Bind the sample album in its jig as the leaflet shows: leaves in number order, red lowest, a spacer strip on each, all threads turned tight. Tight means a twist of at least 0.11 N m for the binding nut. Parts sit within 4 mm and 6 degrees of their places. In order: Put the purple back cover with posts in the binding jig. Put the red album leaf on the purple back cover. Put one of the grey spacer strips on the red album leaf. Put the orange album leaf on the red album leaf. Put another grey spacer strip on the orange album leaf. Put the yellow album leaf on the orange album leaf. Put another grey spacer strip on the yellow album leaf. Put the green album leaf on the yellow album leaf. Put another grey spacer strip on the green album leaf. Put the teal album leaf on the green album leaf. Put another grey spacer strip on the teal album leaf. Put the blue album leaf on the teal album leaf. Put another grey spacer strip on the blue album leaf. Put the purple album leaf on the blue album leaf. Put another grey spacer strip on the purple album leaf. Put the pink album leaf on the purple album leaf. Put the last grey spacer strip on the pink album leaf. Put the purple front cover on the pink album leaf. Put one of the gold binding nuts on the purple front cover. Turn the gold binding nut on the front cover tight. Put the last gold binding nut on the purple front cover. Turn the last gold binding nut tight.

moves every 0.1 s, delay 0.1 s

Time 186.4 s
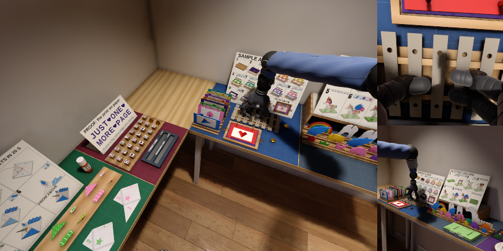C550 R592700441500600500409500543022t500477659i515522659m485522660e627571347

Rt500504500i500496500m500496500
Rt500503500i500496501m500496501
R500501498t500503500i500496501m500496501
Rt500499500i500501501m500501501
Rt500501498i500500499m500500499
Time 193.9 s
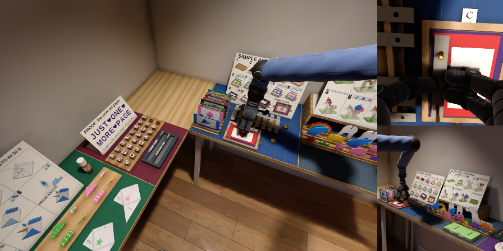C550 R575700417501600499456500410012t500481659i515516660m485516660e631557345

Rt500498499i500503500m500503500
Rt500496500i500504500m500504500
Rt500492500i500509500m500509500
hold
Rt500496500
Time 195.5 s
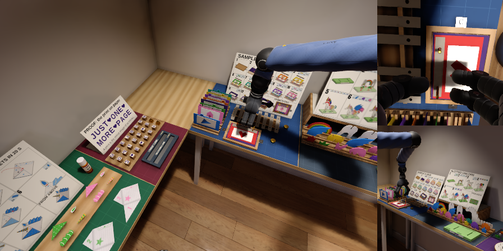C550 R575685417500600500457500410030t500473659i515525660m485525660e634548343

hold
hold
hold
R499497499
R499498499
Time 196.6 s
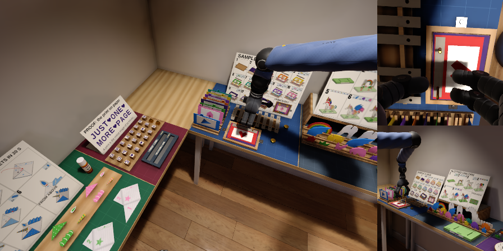C550 R575685417501600499456500410040t500468664i515531665m485531665e634548342

R499498499t500449515i500549515m500549515
Rt500453504i500541505m500541505
hold
Rt500487497i500514497m500514497
Ri500508498m500508498
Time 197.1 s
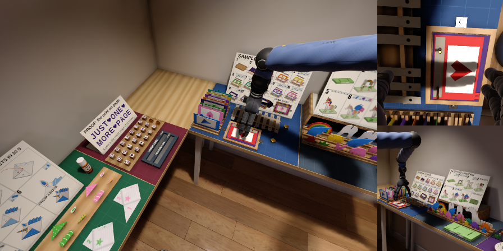C550 R575685417501600499456500410152t500409677i515586679m485586679e634548342

Ri500505499
R499496500500503500500t500509500i500491500m500491500
R498491501500508502500t500512500i500488500m500488500
R497484502499516504500t500511500i500489500m500489500
R497478504498525506500t500509499i500490499m500490499e508501494
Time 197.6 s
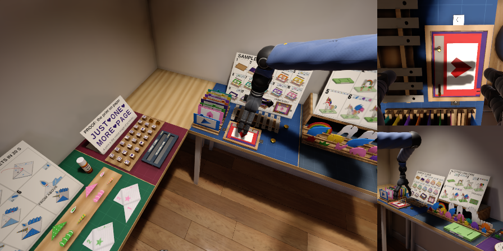C550 R574682418497600499445498417136t500419677i515578678m485578678e636548341

R495475507498531506500t500507500i500489500m500489500e508501494
R492474509497534506500t500506500i500489500m500489500e505505496
R489476510497536504500t500506500i500488500m500488500e502505499
R487478511496536502500t500507500i500488500m500489500
R486481512496535501500t500508500i500488500m500489500
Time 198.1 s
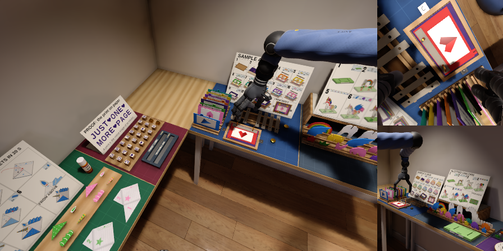C550 R570669424488599499406488468107t500431677i515560678m485561678e638549339

R485486511497533500500t500508500i500488500m500488500
R484487511497532499500t500509500i500488500m500488500e487502510
R482488512497533498500t500509500i500488500m500488500e480491514
R481489514497534498500t500510500i500488500m500488500e478492515
R479491515498535497500t500509500i500488500m500488500e475492516
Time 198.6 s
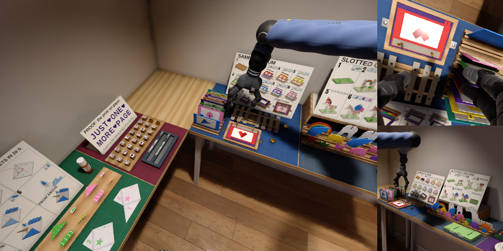C550 R561663431489599500406489532076t500444677i515542678m485543678e630547345

R480494514498536497500t500509500i500488500m500488500e472492517
R478495514499537497500t500511500i500488500m500488500e471494517
R478496515499536497500t500512500i500488500m500487500e471495516
R479499514500534497500t500512500i500488500m500487500e471503516
R479500514500533497500t500513500i500487500m500487500e470501515
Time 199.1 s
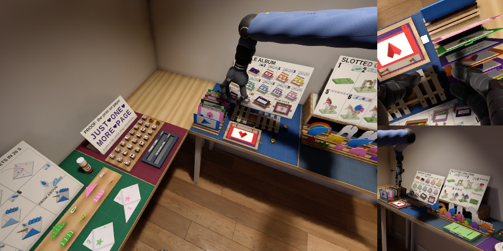C550 R551662440495600502447496585041t500461677i515524678m485524678e616544353

R479501514501534497500t500513500i500493500m500494500e468500515
R478501515501535498500t500513500i500494500m500494500e469505514
R478503514501536499500t500513500i500496500m500496500e467504514
R479505514501535499500t500504499i500498499m500498499e469505512
R480504514502533499500t500504498i500495498m500495498e472513511
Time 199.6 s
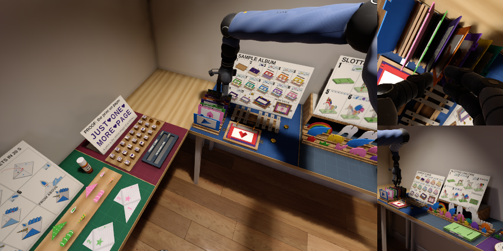C550 R540664449501600503511496599013t500479677i515514678m485515678e599544361

R483504511502527500500t500504500i500499500m500499500e477517509
R488503508502520500500e484514506
R492502503501512500500t500504501e488508504
Rt500501499i500499499m500499499e494505502
Rt500502500i500501500m500500499
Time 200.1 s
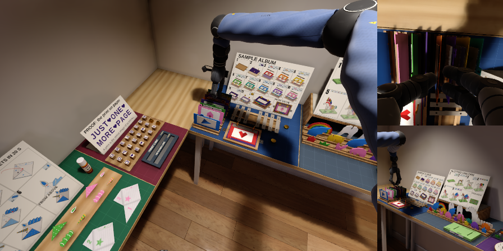C550 R534666453502600504543495590007t500484677i515513678m485513678e593548363

Ri500501500m500501500
Rm500501501
R500501499
R502504499
R503509498
R501514498
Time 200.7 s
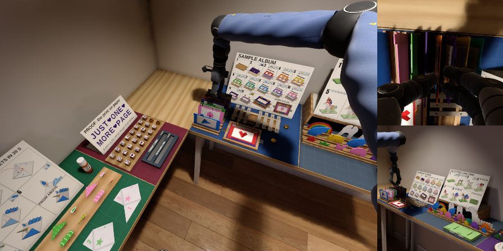C550 R535667453502600505542495591006t500485677i515514678m485514678e593550363

R499514498
R498509497
R498504497
R498502496
R498503496
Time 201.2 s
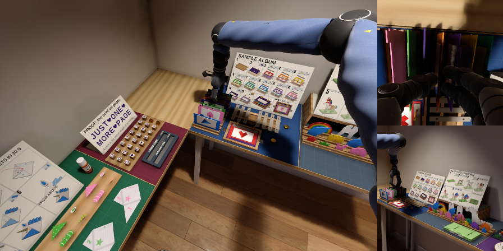C550 R535673452502600505542495591006t500485677i515514678m485514678e594553363

R498504498
R499504499
R499504499
R499503499
hold
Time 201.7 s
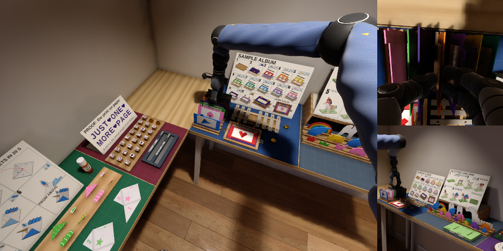C550 R535676451502600505542495591006t500485677i515514678m485514678e593555363

hold
Rt500506500i500496500m500495500
hold
Rt500505500i500496500m500494500
Rt500505498i500497499m500496498
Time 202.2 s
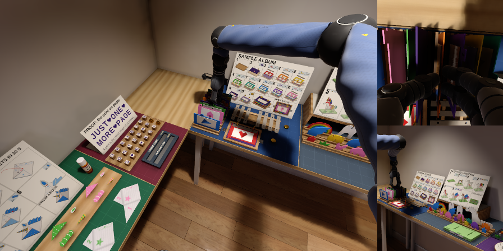C550 R535676451502600505542495591000t500489678i515512678m485511679e593555363

Rt500514493i500490496m500489495
Rt500523487i500483492m500482491
Rt500525486i500481491m500480490
Rt500525486i500481491m500479490
Rt500524487
hold
R499498499
R499496499
R499493499
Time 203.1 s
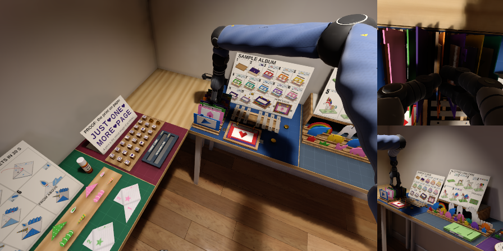C550 R535676451502600504542495591000t500491676i515510678m485510678e593555363

R499486499499500500500e496493502
R499475499497500501500e495488502
R499462500496500502500e494482501
R500450500495500502500e490471501
R502446498497498501500e492461499
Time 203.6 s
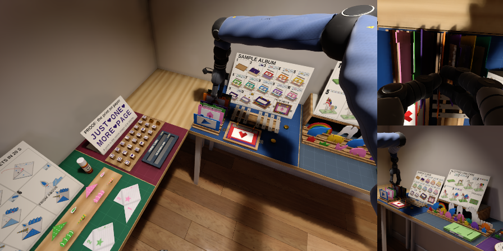C550 R535663451499600500542500591000t500491676i515510678m485509678e592544363

R506447496501493501500e506461494
R514458489505485500500
R523469484510476499500
R527477481513471497500
R525483479514470496500
